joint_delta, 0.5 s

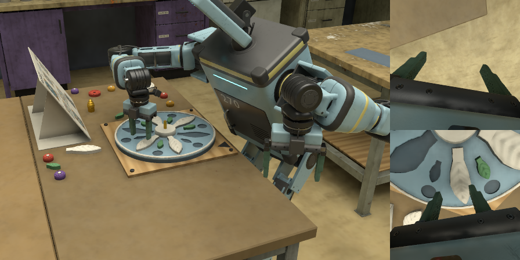R joints 113 44 -82 120 89 -96 53, 429 -172 75, 0 -1 -100, -39 92 0, 55. L joints 154 78 -100 98 -79 113 -115, 422 496 243, 0 0 -100, -69 72 0, 110. Torso joints 383. Base. Camera 1189 1075 835, -56 -69 -46, -78 62 1

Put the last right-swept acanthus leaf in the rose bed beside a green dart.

R510520513300496492664500 L499500499501500499500500 T501 B500500500
